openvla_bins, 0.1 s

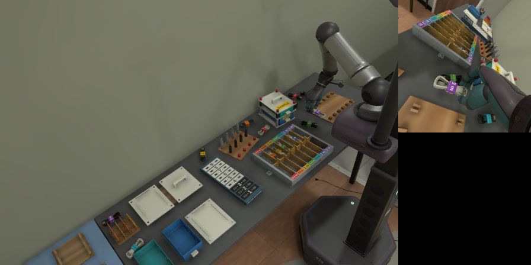R 662 -138 1862, 11 73 68, -82 45 -35, 21, tips 14 29 124, 25 65 126, 6 65 125, -10 41 58, -21 40 53. Base. Camera 1298, -12 -74 -66

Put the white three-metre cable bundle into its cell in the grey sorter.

116 134 116 136 123 133 18 128 128 128 128 128 128 128 128 128 128 128 128 128 128 128 128 128 128
